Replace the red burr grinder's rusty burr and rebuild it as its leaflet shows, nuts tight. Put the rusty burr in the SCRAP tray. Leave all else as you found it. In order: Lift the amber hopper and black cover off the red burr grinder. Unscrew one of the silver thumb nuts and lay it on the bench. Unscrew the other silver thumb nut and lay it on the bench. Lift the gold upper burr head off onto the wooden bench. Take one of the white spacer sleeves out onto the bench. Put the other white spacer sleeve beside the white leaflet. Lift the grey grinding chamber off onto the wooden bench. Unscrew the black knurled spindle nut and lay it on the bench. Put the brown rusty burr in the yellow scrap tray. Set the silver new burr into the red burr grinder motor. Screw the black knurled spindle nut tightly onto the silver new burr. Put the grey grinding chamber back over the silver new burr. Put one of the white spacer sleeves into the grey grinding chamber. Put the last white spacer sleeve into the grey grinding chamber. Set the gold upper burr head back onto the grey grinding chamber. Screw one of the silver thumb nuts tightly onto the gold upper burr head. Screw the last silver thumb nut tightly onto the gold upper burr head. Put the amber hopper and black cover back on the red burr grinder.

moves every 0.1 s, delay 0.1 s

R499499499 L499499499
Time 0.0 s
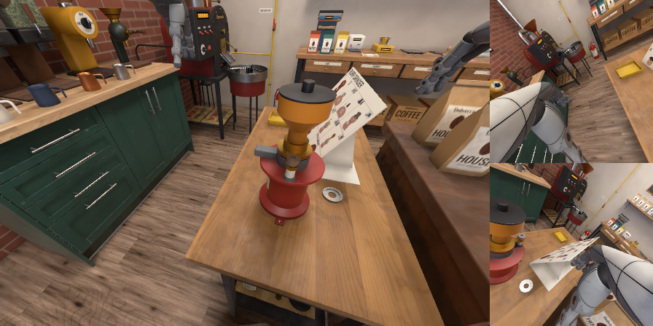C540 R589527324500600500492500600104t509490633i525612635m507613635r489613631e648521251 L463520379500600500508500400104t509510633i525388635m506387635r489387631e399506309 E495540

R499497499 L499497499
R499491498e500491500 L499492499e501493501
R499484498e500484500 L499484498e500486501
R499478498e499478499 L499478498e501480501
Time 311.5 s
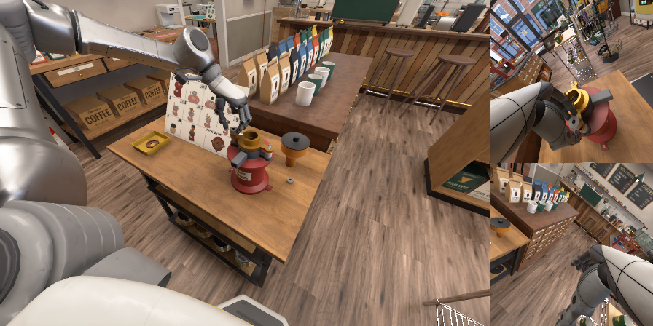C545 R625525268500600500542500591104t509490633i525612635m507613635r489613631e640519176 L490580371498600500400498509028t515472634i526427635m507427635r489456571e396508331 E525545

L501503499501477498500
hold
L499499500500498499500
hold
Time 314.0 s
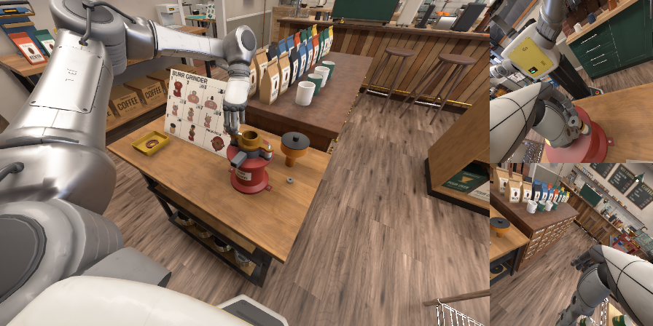C545 R625524268500600500542500591104t509490633i525612635m507613635r489613631e640519176 L491581371501600500521500598016t516465634i526432635m506434635r489454560e427517351 E525545

L499500499501557501500t503468487e536473496
L498500500501557501500t502468486e529469492
L498499500501556501500t502468486e521469489
L498500500501557500500t502468486
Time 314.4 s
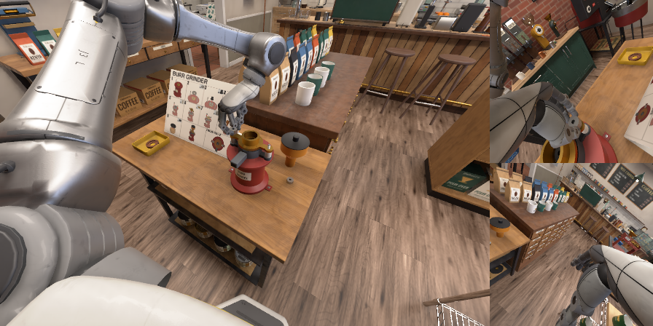C545 R625525268500600500542500591104t509490633i525612635m507613635r489613631e640519176 L491582371501600500588499547016t516465634i526432635m505434635r489454560e441508350 E525545

L498500500500557500500t502468486e498481490
L498500500500557500500t502468486
L499500500501556500500t502468486
L499500500501556500500t502468486i497517494m500514493
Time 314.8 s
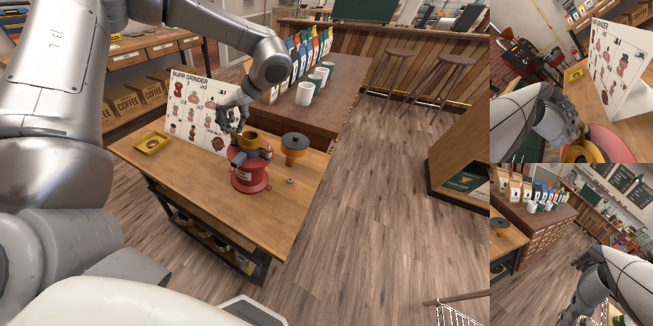C545 R625525268500600500542500591104t509490633i525612635m507613635r489613631e640519177 L491582371500600499593500463016t516466634i526433635m505435635r489454560e440498346 E525545

L499500500500557500500t502468486
L499500500500557500500t502468486
L499500500500557499500t502468486
L499500500500556499500t502468486m501514493
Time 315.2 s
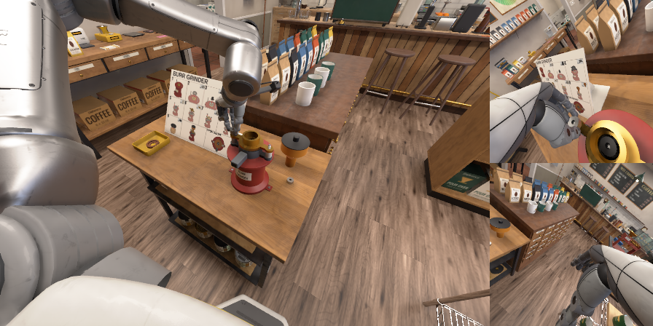C545 R625525268500600500542500591104t509490633i525612635m507613635r489613631e640519177 L491582371499600500532500405016t516466634i525432635m505435635r489454560e423497341 E525545

L499500500500556499500t501468486e445517478
L499500499499555499500t501468486
L500500499499547499500t501468486
L500500499500538499500t501468486
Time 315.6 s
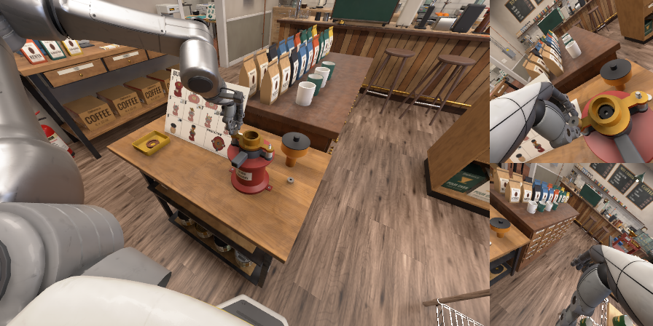C545 R625524268500600500542500591104t509490633i525612635m507613635r489613631e641519176 L491582371498600500451499413016t516466634i526432635m507434635r489454560e400504332 E525545

L500499499500524498500t501468486
Lt501468486
L501499498499502499500t501469487
Lt501470487i497516494m499513493
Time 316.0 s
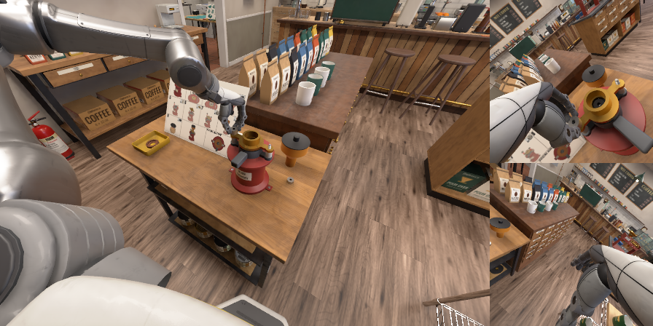C545 R625524268500600500542500591104t509490633i525612635m507613635r489613631e640519176 L491582371500600500428500431016t516466634i526432635m507434635r489454560e392509329 E525545

Lt501468486i497517494m499515493
L500499498t501471488i498516495m499513494
L500499498500499500500t500486496i499507498m500506498
L500500498500498500500t500501500i499500500m501500500
Li499499500m500499500
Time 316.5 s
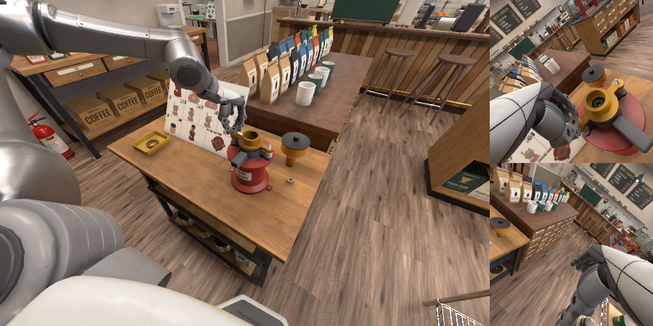C545 R625524268500600500542500591104t509490633i525612635m507613635r489613631e640519176 L491582371500600500428500431017t516466634i526432635m507434635r489454560e392509328 E525545

hold
L500498498499490501500t500500499i500499500m500499500
L500496499499477500500t500501500i500498500m500498500e514485504
L500496499500463500500t499504499i500495499m500496499
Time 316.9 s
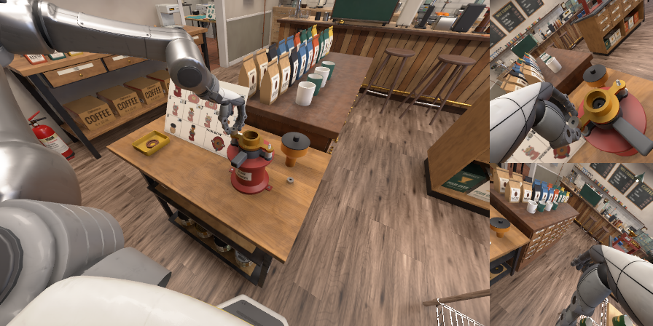C545 R625524268500600500542500591104t509490633i525612635m507613635r489613631e640519176 L491582370500600500432500426021t516468634i526430636m507431635r489454560e393508329 E525545

L499495499500452501500t499504500
L500496500500445501500t500502500i500499500
L501498501501442501500r500502504e560479523
L501499501501442502500m500500501r500503507
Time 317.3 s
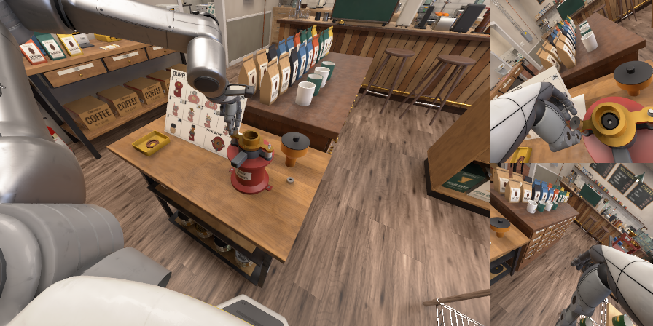C545 R625525268500600500542500591104t509490633i525612635m507613635r489613631e640519176 L491580371501600498492498400029t515472633i526426635m507428634r489454560e406500334 E525545

L500498500501442502500t500500501r500503507
L499499499500442502500m500500501r500501506e555497516
L499499500500442502500r500500504
L499499500500442502500r500499503
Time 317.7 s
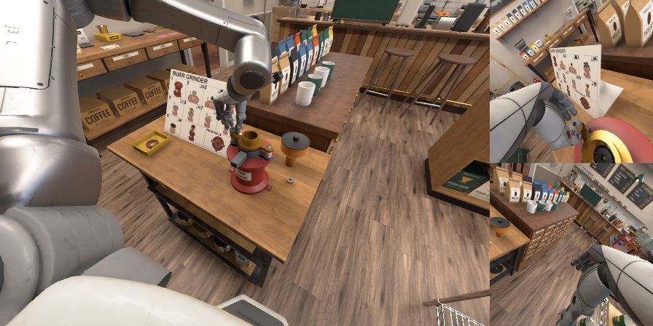C545 R625524268500600500542500591104t509490633i525612635m507613635r489613631e640519176 L491580371501600499578499438028t515472634i526427635m507427636r489457569e434496343 E525545

L499500500500442501500e530513513
L499500500500443501500r500500501
L498499500499442501500
L497499500499442500500e502517508
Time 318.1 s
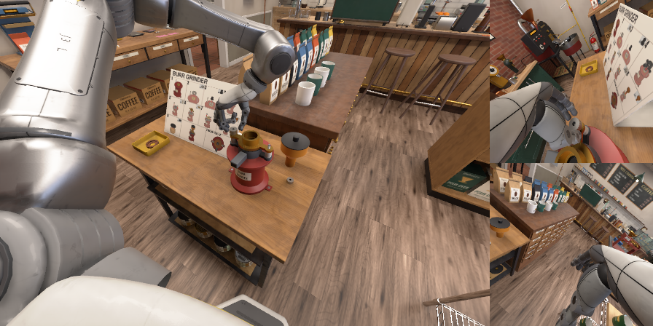C545 R625525268500600500542500591104t509490633i525612635m507613635r489613631e640519176 L491580371500600500598500520028t515472634i526427635m507427636r489456571e442503348 E525545

L497500500500442500500
L498500500500443500500
L497499500500443500500e478512502
L497499500500442499500
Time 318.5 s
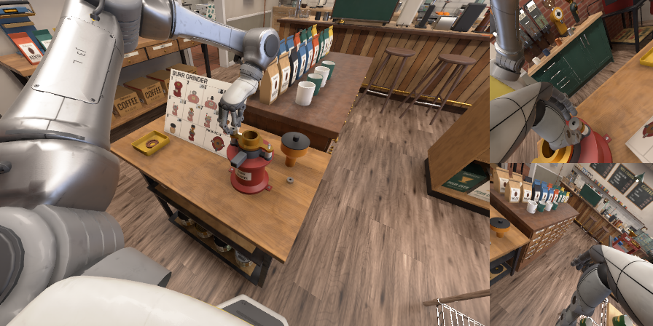C545 R625524268500600500542500591104t509490633i525612635m507613635r489613631e640519176 L491580371500600501558499582028t515472634i526427635m507427636r489457571e439507349 E525545

L497499499499442499500
L497499499499442499500e459501489
L498499499500442499500
L498498498500442499500
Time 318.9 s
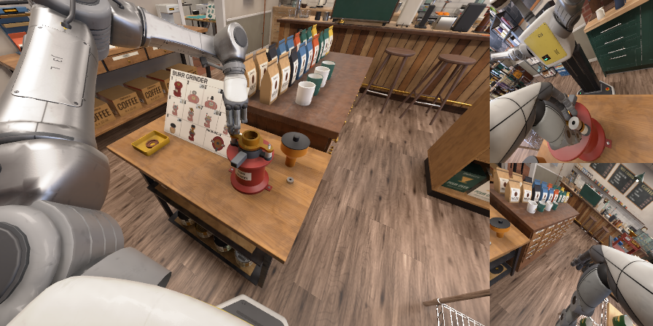C545 R625524268500600500542500591104t509490633i525612635m507613635r489613631e640519176 L491580371499600501475499597028t515472634i526427635m507427636r489457571e424509346 E525545

L498499498500442498500
L498498499500442498500
L498498498500442498500e458502473
L499500498500449498500
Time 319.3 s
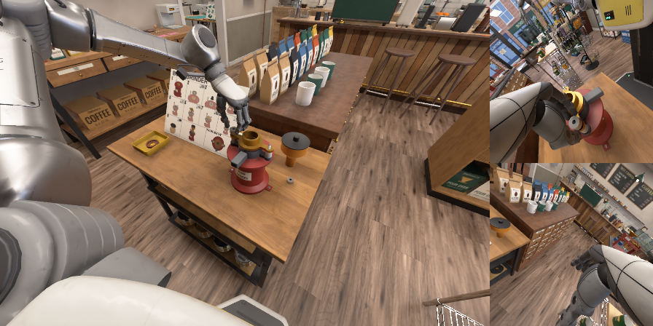C545 R625524268500600500542500591104t509490633i525612635m507613635r489613631e640519176 L490580371498600501410498543028t515472634i526427635m507427636r489457571e404507336 E525545

L500503499500459498500e481500485
L500503499500473498500
hold
hold
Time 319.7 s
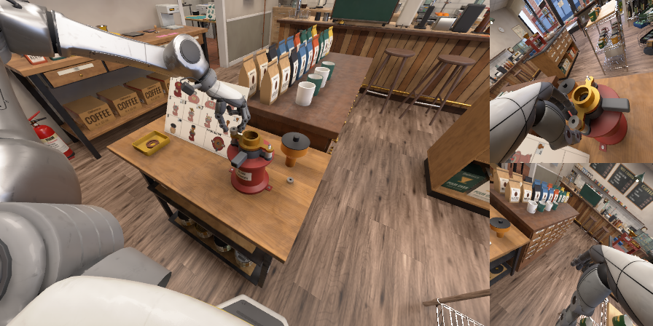C545 R625525268500600500542500591104t509490633i525612635m507613635r489613631e640519176 L490582371500600500402500481028t515472634i526427635m507427636r489457571e394507329 E525545

L500500499500500500500
hold
Lt500499500m500501500
Lt501495500i500504500m500505500
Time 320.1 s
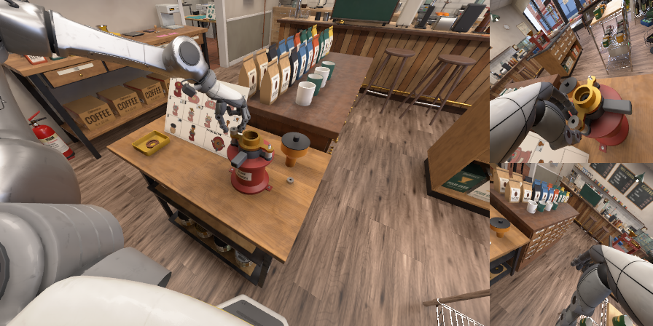C545 R625525268500600500542500591104t509490633i525612635m507613635r489613631e640519176 L491582371500600500402500481028t515472634i526427635m507427636r489457571e394507329 E525545

L499499499t501494500i500505500m500506500
Lt501495500i500505500m500506500
Lt501495500i500501500m500501500
Lt501491497i499505498m500505497
Lt502479492i498511496m499511494r500500497
